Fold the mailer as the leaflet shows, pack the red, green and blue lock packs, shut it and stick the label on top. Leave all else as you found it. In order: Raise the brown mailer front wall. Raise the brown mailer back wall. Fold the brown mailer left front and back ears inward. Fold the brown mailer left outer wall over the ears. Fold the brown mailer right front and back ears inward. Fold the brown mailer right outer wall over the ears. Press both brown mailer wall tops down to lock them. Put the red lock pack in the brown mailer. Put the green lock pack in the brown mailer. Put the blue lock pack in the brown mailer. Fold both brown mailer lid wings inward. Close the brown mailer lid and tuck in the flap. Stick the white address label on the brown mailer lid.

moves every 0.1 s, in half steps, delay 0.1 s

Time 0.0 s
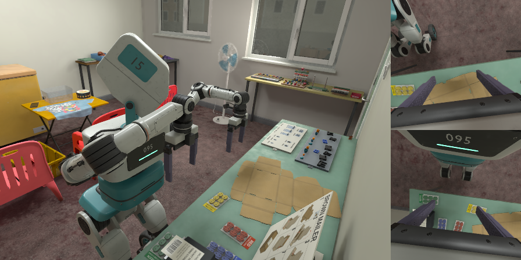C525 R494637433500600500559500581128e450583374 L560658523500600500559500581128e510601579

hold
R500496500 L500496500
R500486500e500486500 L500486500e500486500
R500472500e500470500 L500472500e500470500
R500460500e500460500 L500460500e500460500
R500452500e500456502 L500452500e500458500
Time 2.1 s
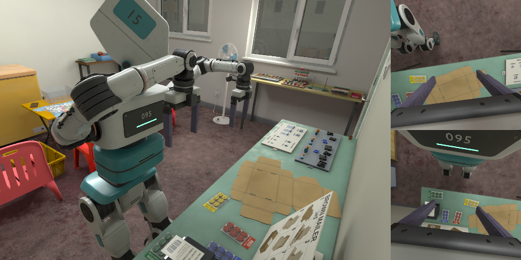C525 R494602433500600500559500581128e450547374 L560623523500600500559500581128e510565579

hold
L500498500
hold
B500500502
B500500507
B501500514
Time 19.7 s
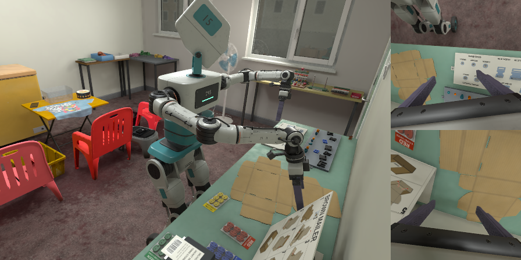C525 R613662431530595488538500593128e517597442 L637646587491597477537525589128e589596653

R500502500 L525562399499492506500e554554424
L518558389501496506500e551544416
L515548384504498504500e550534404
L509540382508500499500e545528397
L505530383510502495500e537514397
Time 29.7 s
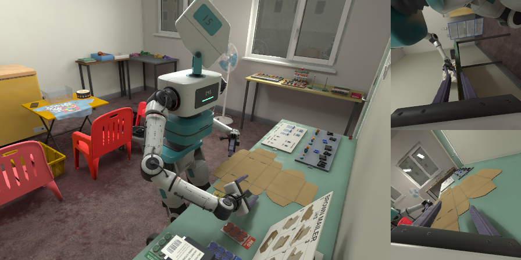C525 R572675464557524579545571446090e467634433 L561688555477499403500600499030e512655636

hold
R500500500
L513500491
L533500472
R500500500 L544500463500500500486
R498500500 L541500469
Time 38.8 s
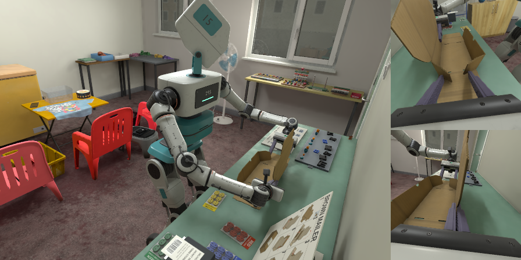C525 R604678476553534578582501443003e499636445 L621683531453557433418500557077e591643619

L462500444
L459500434
L470500443500500500512
L488500465
L503498488498500500500
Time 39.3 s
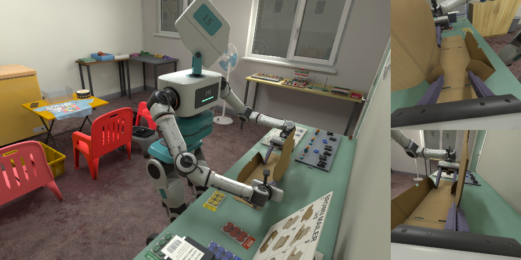C525 R605678476554534577582501443003e498637445 L613683517453558433418500557076e590646614

L504500500
L510498517498500500490
L523496544500500500490
L537492566500500500488
L544488576500500500500
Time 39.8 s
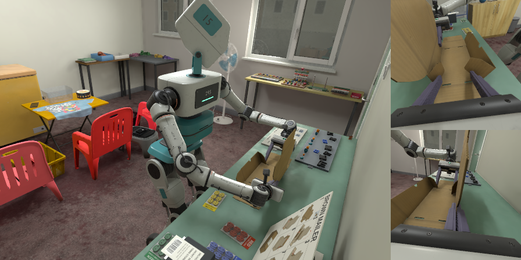C525 R605678476554534577582501442003e498637445 L617683523453557433418500558080e590645615

L537488560
L517492528
hold
L500500498
hold
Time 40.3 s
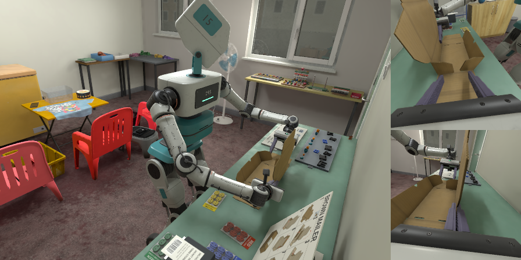C525 R605678476554534577582501442003e498637445 L623681533453557433418500558077e592642620

hold
hold
L504504552500492500494
L506508606500484500500
L508508630500482500500
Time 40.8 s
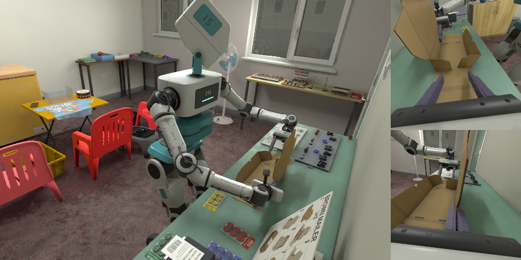C525 R605678476554534577582501442003e498637445 L623681540456558431416500554077e590641623

L507508624500484500500
R500498498504500500500 L506506608500486502500
R500492496510500499500 L504506588500488502500
R499486492518498498500 L499506546
R501484490524498499500 L490506503
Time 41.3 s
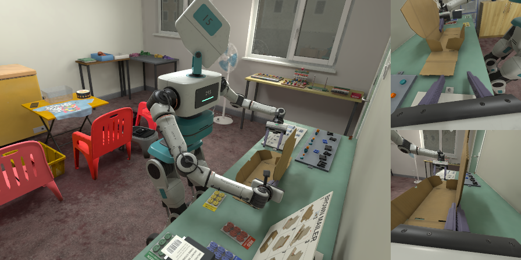C525 R605677476554530579582504443003e499637445 L625683569466557425409500542071e579635645

R501488494 L474504465
L457500442500500498500
R502504502496500502500 L449488435497500492500
R502512504490500505500 L451476437492500485500
R505516508487500507500 L457464440487500473500
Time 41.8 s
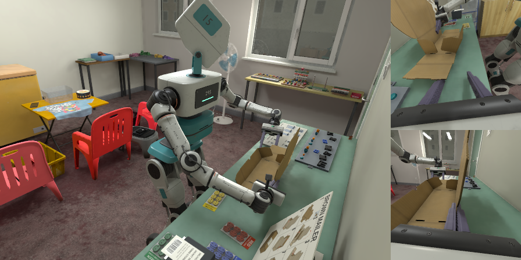C525 R605676475553526581582509444003e503636447 L616682557468558425409504542071e575636647

R505516506487502507500e493490487 L464454444482500462500
R504508504492502505500 L461458442480502460500
L459468438482502466500
L459482438490500481500
L467492441
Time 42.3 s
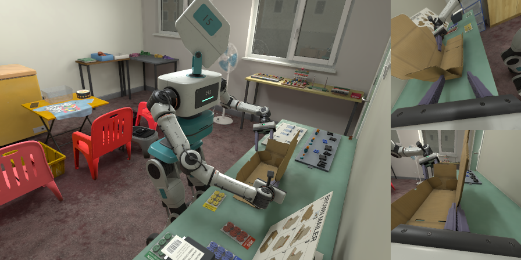C525 R605678476551533579582509443003e502634446 L605672541486553417416538539071e563640652

R500500502496500496500 L510498441
R498500502493500493500 L548500442502506498500
R498502504493502491500 L538498462516528480500
R497500508495500490500 L510496485534550460500
R497498512 L493496493543556449500
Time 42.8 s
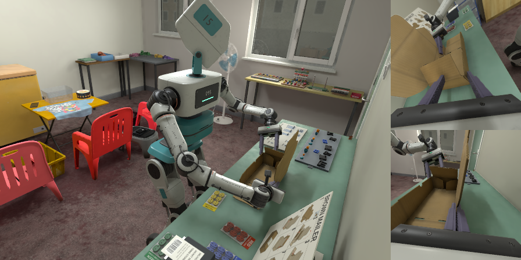C525 R605678475555534577581503441003e499635444 L609671529481561423426543552071e575642642

R499500510498496498500 L489502489546550447497
L485512488557542454500
L485518490566534463488
L489522495571526470500
L492524499568518475488e545474360
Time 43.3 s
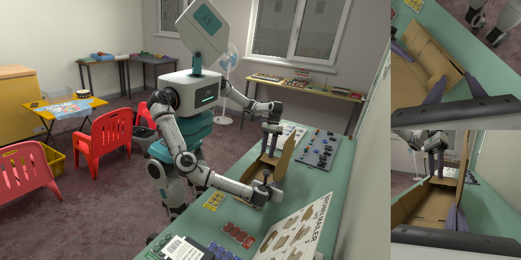C525 R604678475554534577581501442003e498636444 L606673527491596474472523593059e598635618

L490530505542518483500e530468424
L492536505513526495490e517472490
L498544504500556502500e514470521
L506546497496584502490e510476519
R502500514 L508540497498594502494e505488511
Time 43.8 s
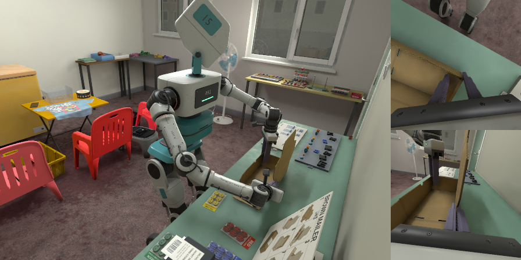C525 R605678474555534576581500441003e498636444 L605680529501600501509499600036e606626602

L507534493498588502497
L506524495498556502500
L502514502500522502464
L502506504
L503504506
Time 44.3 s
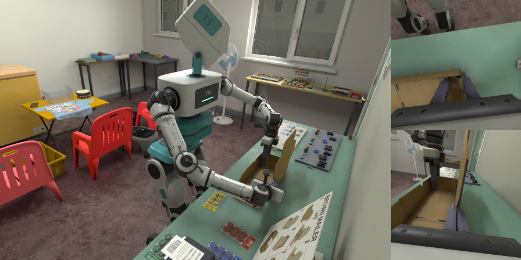C525 R605678476554534577581501442003e498636444 L606685529500600500557500582030e607624604

L503502506
L503502506
L502500502
L504500504
hold
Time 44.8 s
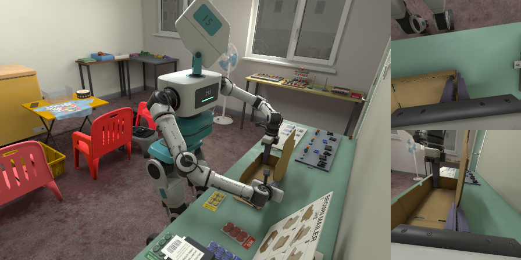C525 R605678475554534577582501442003e498636444 L607685531500600500557500582009e607624606

hold
hold
R500500504502498500514
hold
R501498506500500500500
hold
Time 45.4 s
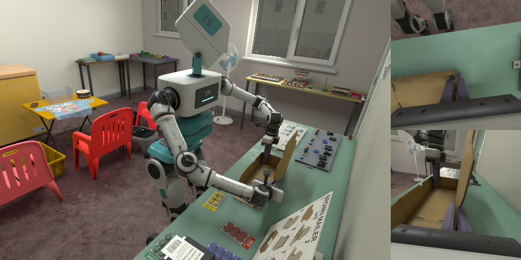C525 R605678476554533577582501443016e499636444 L607685531500600500557500582009e607624606

R491502493496496502540
R476504481490488503540
R460506468485480506540
R445508458481474510540
R439510454477470511540
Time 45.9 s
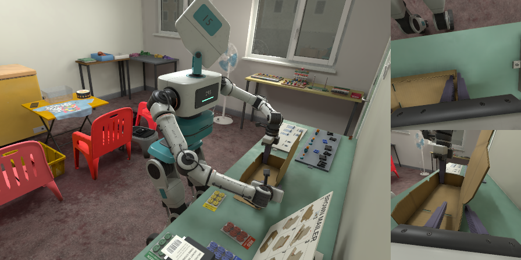C525 R598679472544542579587499452057e499633442 L607685531500600500557500582009e607624606

R438510452475468511540
R437510473481472510540
R436512507490480505540e469492477
R435516531496486502540
R436516541500494500540
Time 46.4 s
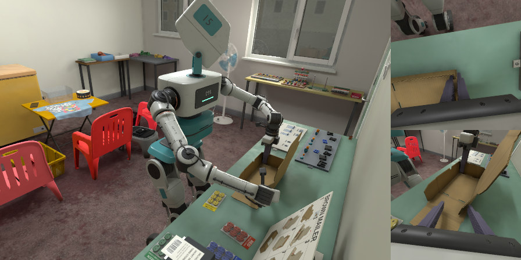C525 R582681466523557579596500473085e499626438 L607685531499600500559500581009e607624606

R456512541500510500533
R487504532502534500500
R512498521502544500460
R521498508502542500460
R526496499502530500460
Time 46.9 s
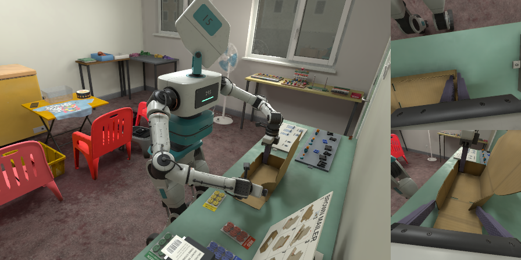C525 R576684474540557572587500451128e477630432 L608685531500600500557500582009e607624606

R525498493
R524498495
R518500502500500500490
R518500518500500500490
R526500539500500500490
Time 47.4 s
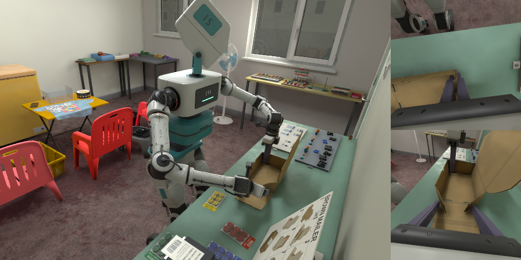C525 R582683473546557568582501443102e476630432 L608685531500600500556500583009e607624606

R537500558500500498474
R544498568e542504514
R539496558 L495500494498502500500
R520498534500500500516
hold
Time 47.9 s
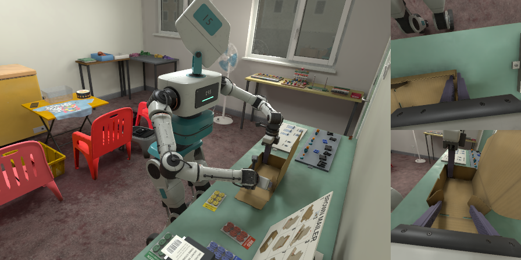C525 R591683486546557568583500444078e485631435 L608685531500600500557500582009e607624606

R500500500
hold
hold
hold
hold
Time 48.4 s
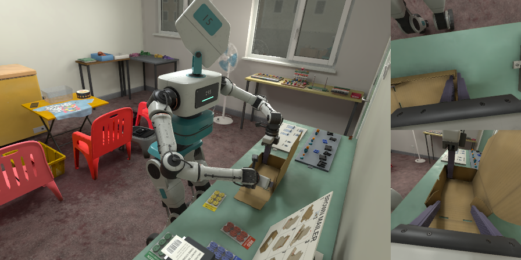C525 R591683487547557568582500443096e485632435 L607685531500600500557500582009e607624606

hold
R498500496
R488498483500500500490
R471496459500500500490
R459492440500500500480
R450490431
R460490444
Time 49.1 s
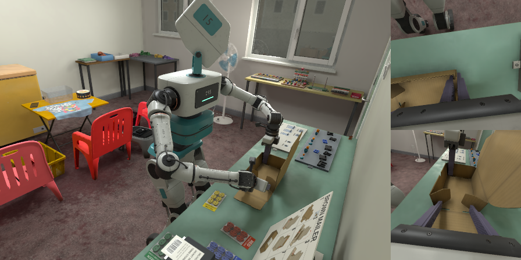C525 R585682479547557568582500443086e480630433 L608685531500600500557500582009e607624606

R481494474
hold
hold
R500500500
hold
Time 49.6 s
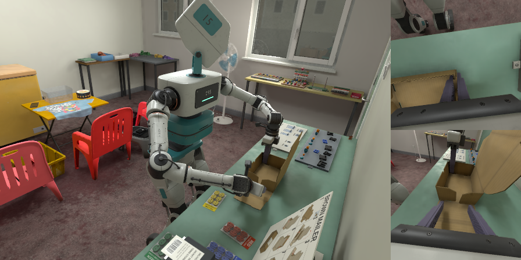C525 R580681471547557568582500443076e475629431 L608685531500600500557500582009e607624606

hold
R475504458500500500484 L509498493
R451508419 L521498486
R441508400 L530496481500502500500
R443508406e471482489 L532496480
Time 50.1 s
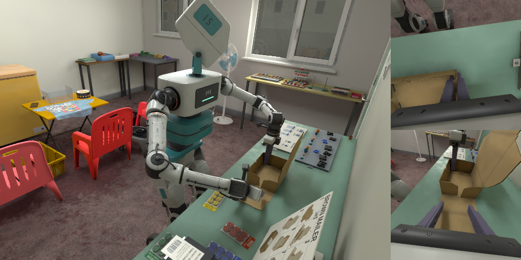C525 R575682463547557568582500443076e471628430 L610685530499600500557500582009e607624604

R448508415 L523498487494502501500
R458506432500502500500 L511500495489500505500
R480506466 L508502497483500510500
R502506502 L506502497481500512500
R526504535 L506500499487500509500
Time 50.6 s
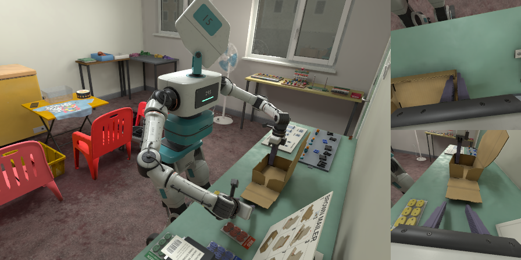C525 R563683443548556567582500442060e465626429 L615685527495600493558508581009e607623605

R541500558498496498500 L502500500496500502500
R545488561484480480500 L500500498506500495500
R542474552469464457500 L498500498513500491500
R539464540459450440500 L498500496515500488500
R536462534452442431500 L498500496513500489500
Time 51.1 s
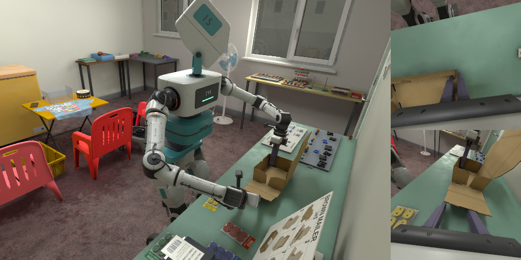C525 R573681456547557567587480456060e470628430 L616685527495600493558509581009e607623605

R542468538450438429500e533504506 L497500494506500495500
R548478537450438429500e541504510 L500500498
R554486538450438427500e548512515 L500500498500498500500
R555492540452442433500e550514519
R549484543465460454500
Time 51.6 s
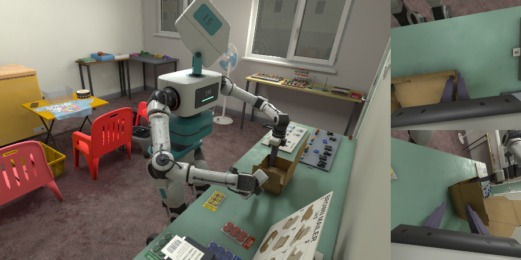C525 R585674465547557567559423524060e479630432 L615685526500600500559500581009e608623601

R541476544480480480500
R533480543482492500500
R527488541475496515496 L500500500
R517504530463498528500
R508516515450500538491
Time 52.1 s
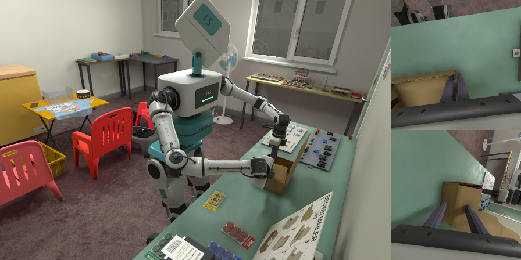C525 R595670476543566561538425555060e491627435 L616685527500600500557501582009e607623601

R503520506442502541500
R500522500438502543492e607426545
R500524496438502543500
R499526494442502541494
R497530494463502526500
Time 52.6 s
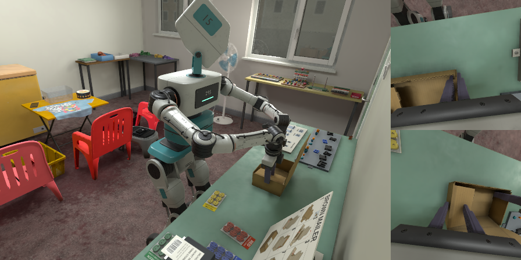C525 R596674478512598517556479580046e517609444 L615685526500600500558500582009e608623601

R495534494487500509496
R495540492
R496540496500500500497
R498534498 L500500500
R498528500
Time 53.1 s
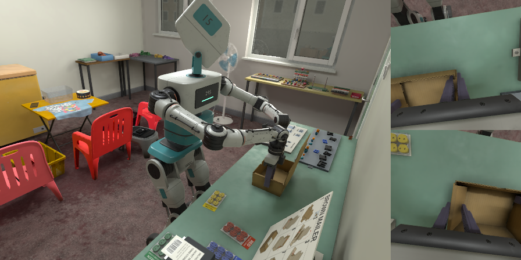C525 R596682476500600500557500582034e525609453 L615685526500600500558500582009e608623601

R498520500
R498514498502502500466
R496508496
R498504500
R498504504
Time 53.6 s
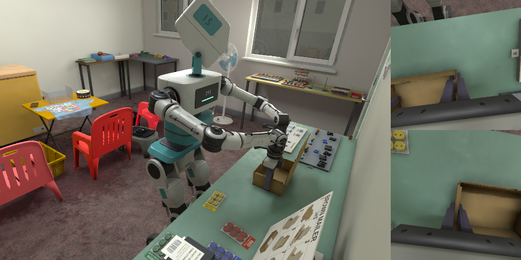C525 R595685475500600500558500582009e524611452 L616685527500600500557500582009e608623601

R496502500
R494500499
R494500497
hold
hold
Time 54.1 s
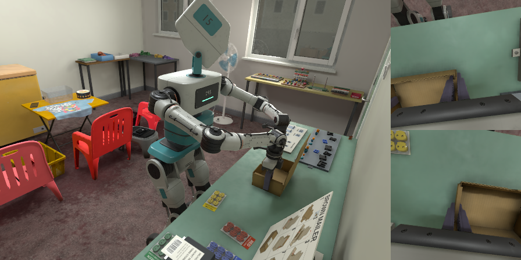C525 R594685474500600500558500582009e523611451 L615685526500600500558500581009e608623601

R500500500
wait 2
R500504500502498500505 L500504500500500500505
R500510500 L500510500
R500522500 L500522500
R500532500 L500532500
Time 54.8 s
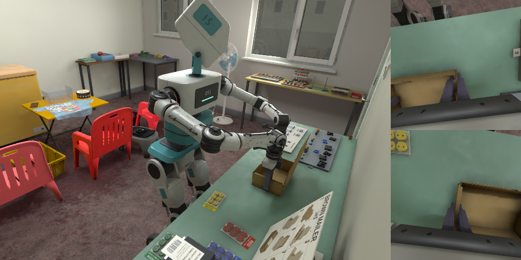C525 R594685474501600500558500582009e523611451 L615685526500600500558500582009e607623601

R500538500 L500536500
R498538500502500502505 L500538502500502502505
R498534502 L498534502
R498526502
R498512500e500498498 L498512502
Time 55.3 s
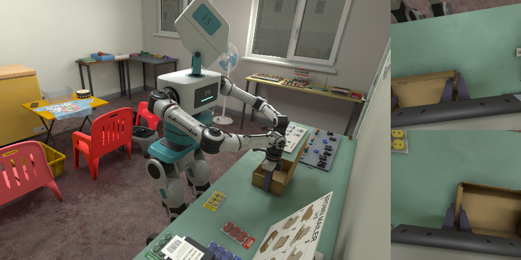C525 R594688474501600500558500582010e523612451 L616688526501600499558500582010e607624601

R498502500502498502517 L498502502502500502517
R498500500 L498498502
hold
hold
hold
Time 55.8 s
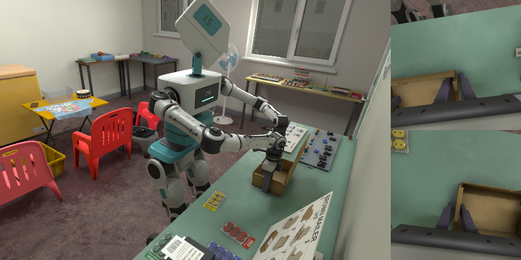C525 R594688474500600501557499582026e522612451 L615687526500600500558500581027e607624601

hold
R498472502500502500500 L500472500
R494440505 L506440495
R487406505 L530410479
R480398504498500500500 L551398468502500500500e519448454
R481428494491500507500 L545428485510500495500e515452456
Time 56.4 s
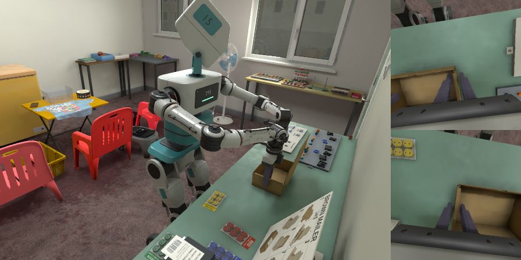C525 R592676475500600501558499582026e522607448 L618676524500600500558500581027e609620598

R484474486483500514500 L525474509517500488500e509466473
R491508489487500511500 L512510515513500491500e505482489
R496526496 L505526506e502494500
R500532498 L500532500
R500530500 L500528500
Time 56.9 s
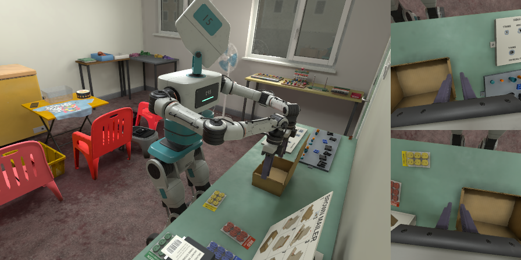C525 R589669473494600492557510581026e524602449 L625669524506599508558490581027e611612592

R500530500 L500530500
R500536500 L500536500
R500538498 L500540502
R500540498 L502540502
L502540502504500500500
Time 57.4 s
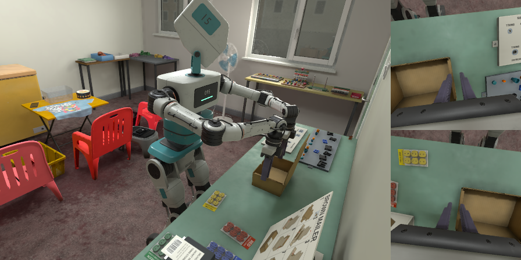C525 R589670473496600492558509581026e523603450 L625670523506600507558491581026e611613592

R500540498 L502542502
hold
hold
hold
R500526496e502500502 L502526504
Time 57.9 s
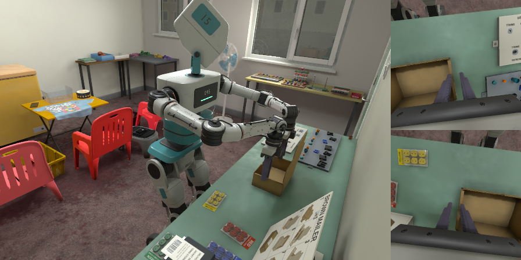C525 R589671473496600493557508581026e523603450 L624670523506600507558491581026e611613592

R500512496 L502512504
R500494496 L502496502
R497476494500500500540 L502474502500498500514
R482458482507502493540 L509444509491492509500
R462454462515502488540 L520424516484480520500
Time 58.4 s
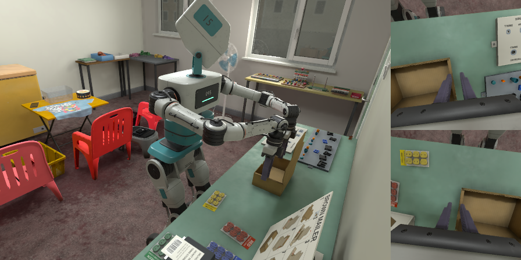C525 R589669473495600493557509581027e523601449 L625668523505600508557491581027e612612592

R445476436513504491533 L525428505481458530500e509460523
R435502419506504497500 L527438493484440538500e507460509
R436518408500504502500 L529444487486430542500
R441524406500506502500 L524448483486428542500
R443526404500506500500e428506466 L524452481488430541500
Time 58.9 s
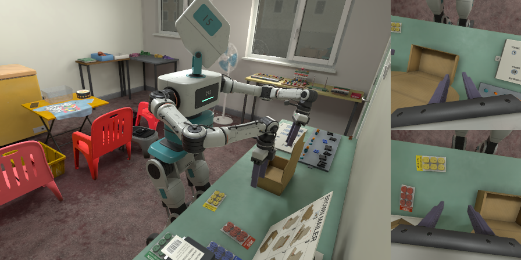C525 R575664455501600500560499580074e503601432 L631650524477597489517515597040e613604596

R443526402500506500500e432502471 L524454483488430541500
R443528404500506502500e435500477 L524454483488428541500
R443528404500506502500 L524454483488428541500
R445526403498506500500 L524454481487432544500
R447526403498504500500 L522456480481436546500
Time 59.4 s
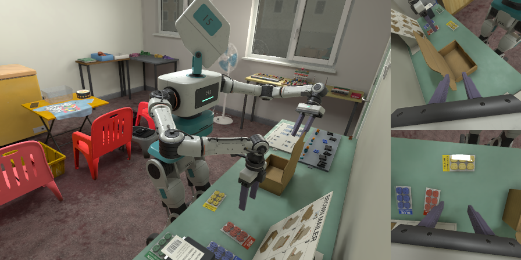C525 R559671429500600501565499576074e484603425 L638637519460580456446518582040e613604599

R455522418500504500500 L516460478471444551500
R465516439500504500500 L510466477459454553500
R480510468 L499478476447476550500
R495504489 L494490479437494545500
L492500481439500535500
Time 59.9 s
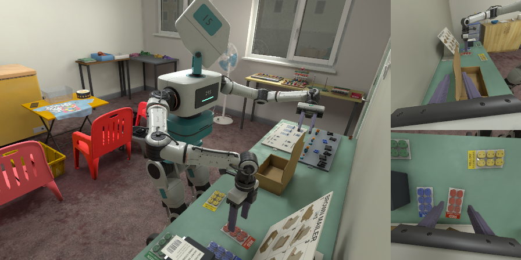C525 R549676410501600501567499574074e475604423 L641626513458540419411501547040e609616610

L493504487450502526500
L493500493471502513500
hold
hold
hold
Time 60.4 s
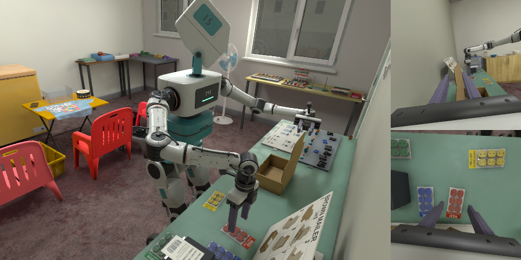C525 R549676410500600501567499574074e475604423 L640626510453500412412500547040e605628605

hold
hold
R496528500
R494554503
R496556500
R500540500
